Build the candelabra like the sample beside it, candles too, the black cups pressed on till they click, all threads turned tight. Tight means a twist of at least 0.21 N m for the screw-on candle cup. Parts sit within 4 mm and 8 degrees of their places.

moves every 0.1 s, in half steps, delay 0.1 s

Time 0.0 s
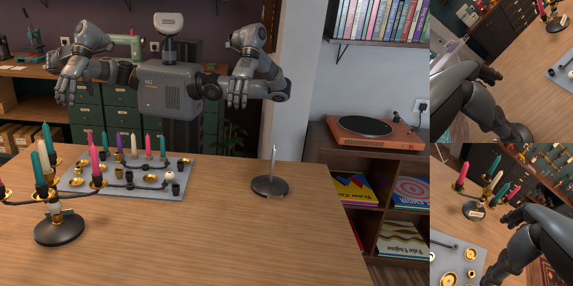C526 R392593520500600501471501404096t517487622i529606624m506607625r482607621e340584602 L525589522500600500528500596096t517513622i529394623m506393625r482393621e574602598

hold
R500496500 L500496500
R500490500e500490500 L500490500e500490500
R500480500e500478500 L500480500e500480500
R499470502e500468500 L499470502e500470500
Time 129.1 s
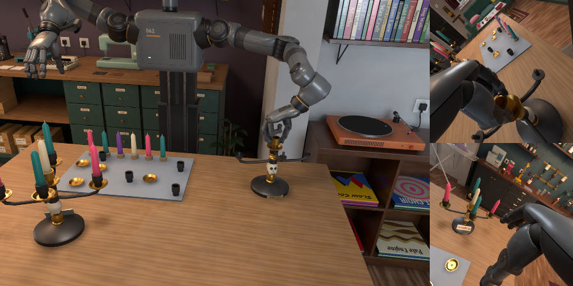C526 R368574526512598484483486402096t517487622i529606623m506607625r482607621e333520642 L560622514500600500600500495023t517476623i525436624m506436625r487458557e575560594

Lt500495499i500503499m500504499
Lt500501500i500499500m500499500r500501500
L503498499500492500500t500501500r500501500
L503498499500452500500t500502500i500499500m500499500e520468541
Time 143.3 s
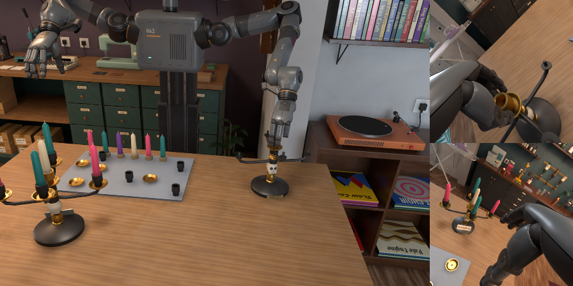C526 R368574526512598484483486402096t517487622i529606623m506607625r482607621e333520642 L561622513500600501521499598034t517479623i526428625m506428625r487459564e577530613

L499500497500444500500t499499500r500500502
L499500496498438499500
L501498496498430499500
L501498496498416499500
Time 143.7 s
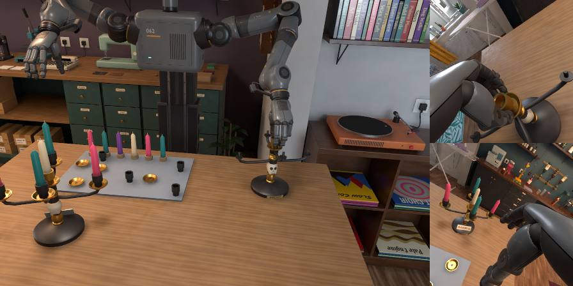C526 R368574526512598484483486402096t517487622i529606623m506607625r482607621e333520642 L560622513500600501472499596034t517478623i526428625m506428625r487460566e578532613

L503498497500404500500
L503500499500396500500
L503500499502394501500
L501500498502396501500t501499500e478602431
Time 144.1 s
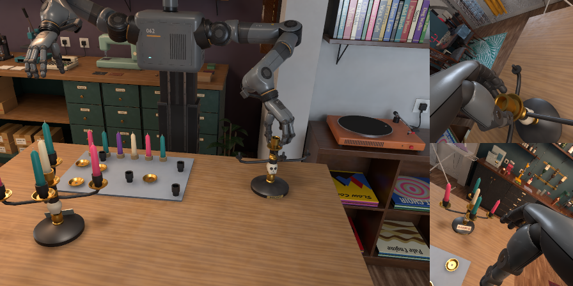C526 R368573526512598484483486402096t517487622i529606623m506607625r482607621e333520642 L561621513499600499414500551035t516479623i526428625m506428625r487460566e579554606

L500502500503406499500
L498500499503444499500
L497502501503480499500t501498500
hold
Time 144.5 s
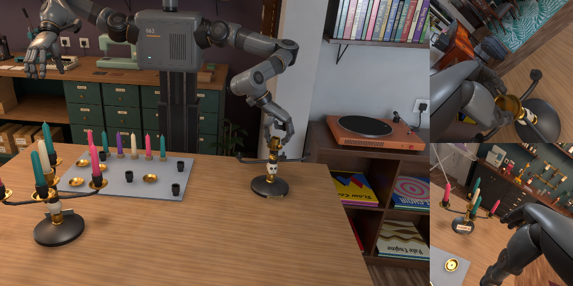C526 R368574525512598484483486402096t517487622i529606623m506607625r482607621e333520642 L561621512500600500400500509034t517479623i526428625m506428625r487460566e575564597

hold
hold
Lt499500500i500501500m500501500
L501500498i499505500m500505500
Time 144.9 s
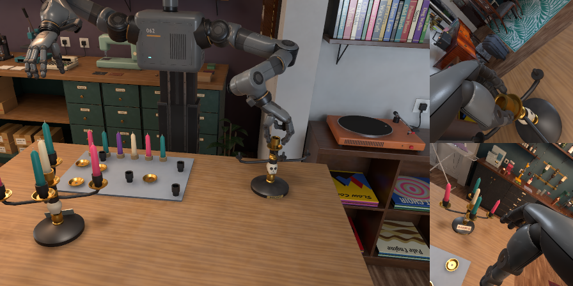C526 R368574526512598484483486402096t517487622i529606623m506607625r482607621e333520642 L561621513501600500400501509034t517479624i526428625m506428625r487460566e575564597

L500498500m500505500
Li499506500m500505500
Li499506500m500505500
L502500501i499506500m500505500
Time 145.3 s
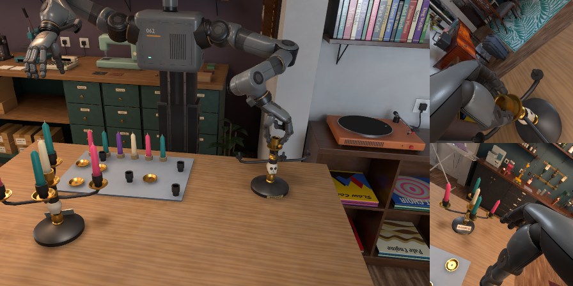C526 R368574526512598484483486402096t517487622i529606623m506607625r482607621e333520642 L561621513500600500400500509027t516479624i525435625m506434625r487460566e575564597

L500500500500508500500t500499500i500501500m500501500
L498502499499546502500t501492499i500503499m500502499r500500499
L498502499499586502500t501485497i500506498m500505497r500500497
L499500502498606499500t501482496i499508497m500508496e526396571
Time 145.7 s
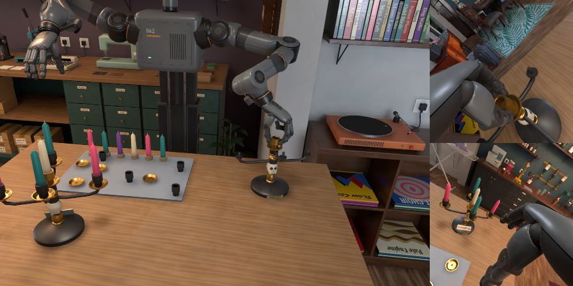C526 R368574525512598484483486402096t517487622i529606623m506607625r482607621e333520642 L561622512500600500409500540024t517477623i525437625m506436625r487460565e578557603

L499500504498610499500r500500497
L499500504500612500500t500482496i499509497m500508497r500500497
L501500503500608500500m500509497r500500497
L501500503497586501500r500500497
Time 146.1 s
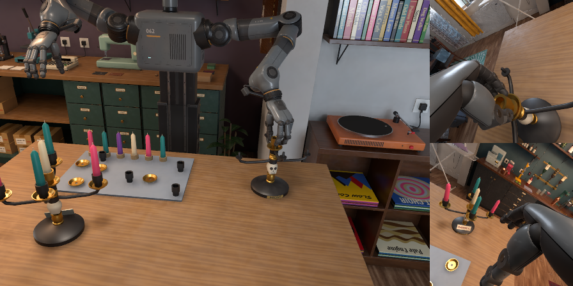C526 R368574526512598484483486402096t517487622i529606623m506607625r482607621e333520642 L560622512501600501458500591023t518476623i525437624m506435624r487460562e579539612

L503500503499564502500
L503500503499554502500r500499497
L504500501500552500500
L506500502500550500500
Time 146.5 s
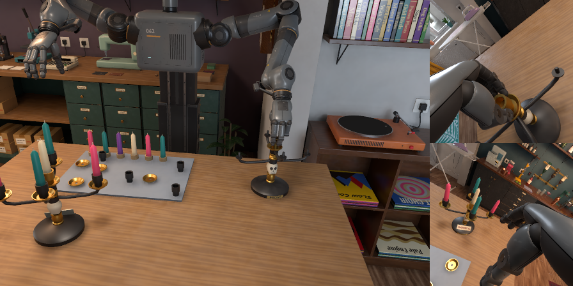C526 R368574526512598484483486402096t517487622i529606623m506607625r482607621e333520642 L560622513500600501510499599023t518476623i525437625m506435625r487459558e577529614

L506500502500548500500t499484496r500499499
L506500502498546499500
L504500501500548500500
L504500501500550500500
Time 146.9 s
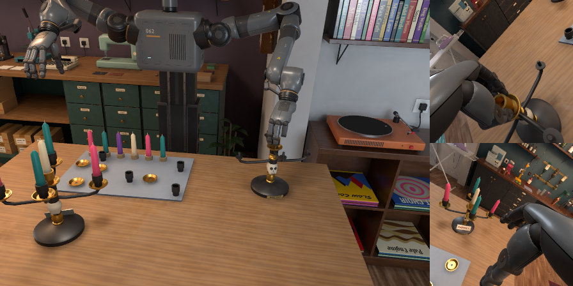C526 R368574526512598484483486402096t517487622i529606623m506607625r482607621e333520642 L560622513501600500544500590023t517476623i525437625m506435625r487458557e578532612

L504498499499566502500
L504498499499582502500
L504498499499594502500
L507498498498602499500
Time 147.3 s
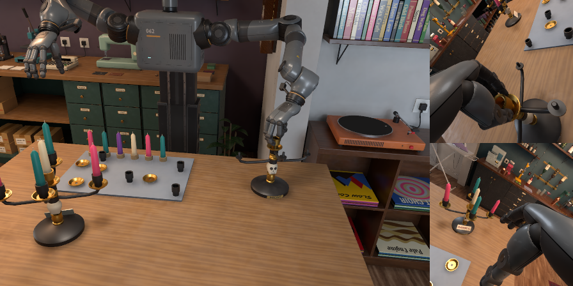C526 R368574526512598484483486402096t517487622i529606623m506607625r482607621e333520642 L560622514500600500585500553023t517476623i525437625m506435625r487458557e579548607

L505498498498584499500
L503496497500544500500
hold
hold
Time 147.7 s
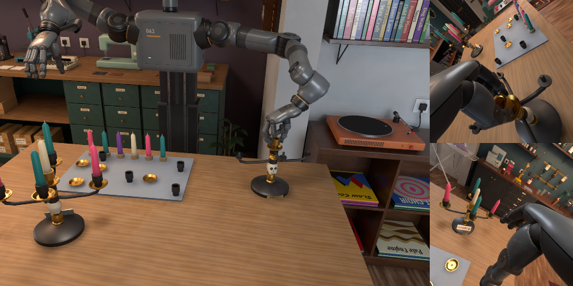C526 R368574526512598484483486402096t517487622i529606623m506607625r482607621e333520642 L560622514500600500599500517023t517475623i525437625m506435625r487458557e577557600

hold
L503498497t499492498i500505499m500505498
Lt501500500i500500501m500501500
Lt500501500i500499500m500499500
L503498497500492500500t500502500i500499499m500499500
L501500498500454500500t499502500i500499499m500498500
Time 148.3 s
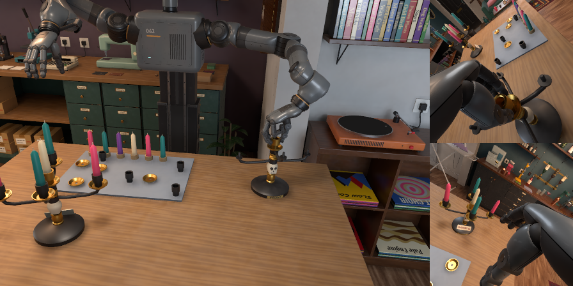C526 R368574526512598484483486402096t517487622i529606623m506607625r482607621e333520642 L560622514500600500599500517026t518477624i525435626m506433625r487458557e577558600

L501500498502414501500t499503500i500498500m500498500
L497498501502404501500t500503500i500497500m500496500
L497498501500408500500t500501500i500497500
L498502499500420500500
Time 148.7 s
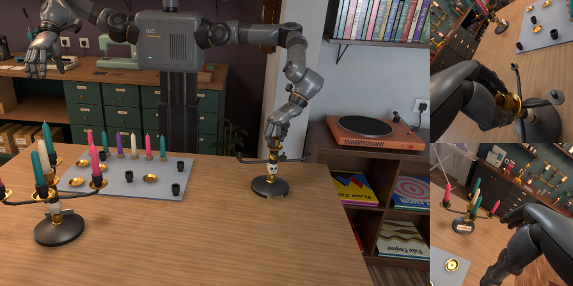C526 R369574526512598484483486402096t517487622i529606623m506607625r482607621e333520642 L561622513501600501579499562032t517480624i525432625m506431625r487458557e580546609

L498502499499436502500t500499500i500497500m500498499r500501504
L501502498499448502500m500499499r500502506
L503502499500452500500t500499500r500502507
L500500500500452500500r500501505
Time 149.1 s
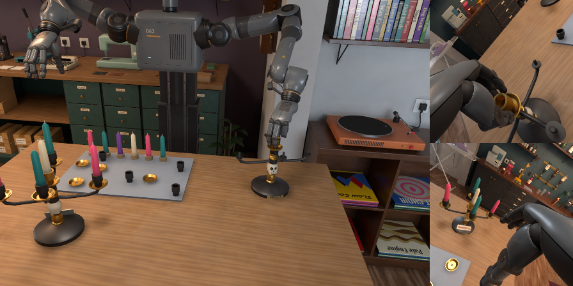C526 R368574526512598484483486402096t517487622i529606623m506607625r482607621e333520642 L561622513500600500539499592035t517479624i526428625m506428625r487459560e578532613

L499500502500452500500t499499500r500500504
L500500500500450500500
L499498497499448502500
L499500496497448501500
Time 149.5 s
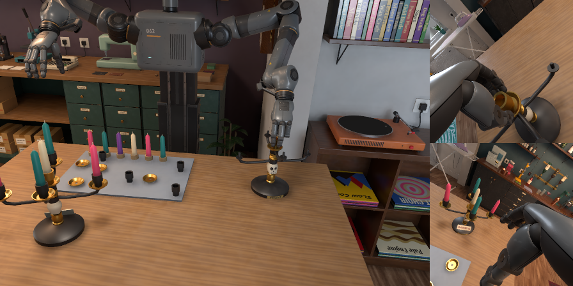C526 R368574526512598484483486402096t517487622i529606623m506607625r482607621e333520642 L561622513500600501500499600034t517478623i526428625m506428624r487460566e577529614

L501500496498436499500
L501498496500414500500
L503496497500396500500
L503498499500390500500e505624457
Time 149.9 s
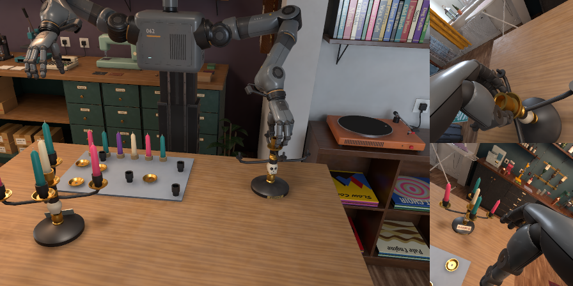C526 R368574526512598484483486402096t517487622i529606623m506607625r482607621e333520642 L561622512500600500448500585034t516478624i526428625m506428624r487460567e580543612

L503500499502390501500
L501502498503390499500t501499500
L497502501504410499500
L496500501503454499500
